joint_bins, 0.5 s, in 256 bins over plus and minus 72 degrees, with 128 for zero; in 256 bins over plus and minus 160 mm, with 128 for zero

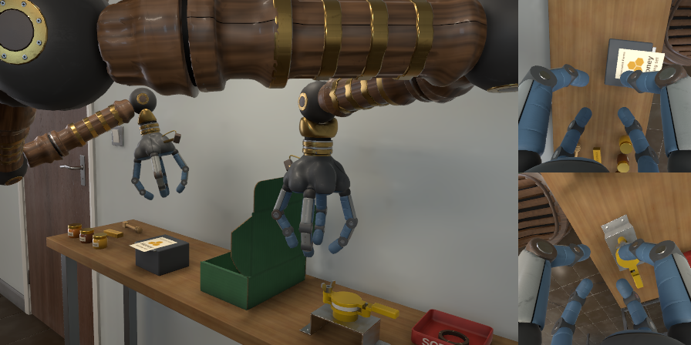R joints 35 94 -97 117 89 -82 134, 576 -64 1055, 1 0 -100, 61 -79 1, 63, tips 0 -42 179, 41 0 179, 0 41 179, -41 0 179. L joints -82 -59 107 121 80 -107 84, 480 522 1065, 15 -23 -96, -42 -90 15, 69, tips 0 44 179, 44 0 178, 0 -44 178, -44 0 179. Torso joints 398. Base. Camera 26 -686 1317, 55 82 -15, 84 -55 3

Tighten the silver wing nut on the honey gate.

129 132 132 139 132 127 137 83 128 128 128 128 128 128 128 128 128 128 128 128 128 128 128 128 128 128 128 90 128 128 128 128 128 128 128 128 128 128 128 128 128 128 128 128
